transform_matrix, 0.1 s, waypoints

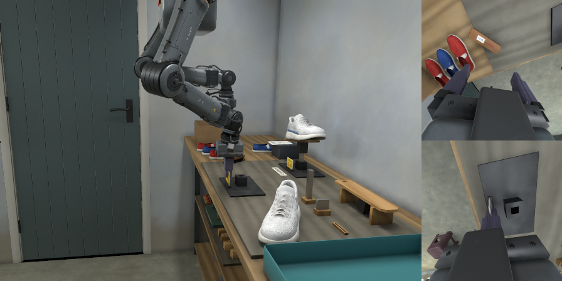R 153 -69 69, 0 12 -99, 100 0 0, 2. L 210 272 199, 0 0 -100, -55 -84 0, 94. Base. Camera -135 -1321 463, 17 96 -21, 99 -17 2
right matrix: -0.001 1.000 0.002 0.153 0.993 0.001 0.116 -0.069 0.116 0.002 -0.993 0.069; gripper: 0.002
left matrix: 0.838 -0.546 -0.002 0.210 -0.546 -0.838 0.001 0.272 -0.003 0.000 -1.000 0.199; gripper: 0.094
base: 0.000 0.000 0.000

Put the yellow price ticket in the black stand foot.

right matrix: -0.001 1.000 0.000 0.152 0.996 0.001 0.090 -0.071 0.090 0.000 -0.996 0.064; gripper: 0.000
left matrix: 0.838 -0.546 -0.002 0.210 -0.546 -0.838 0.001 0.272 -0.002 0.001 -1.000 0.200
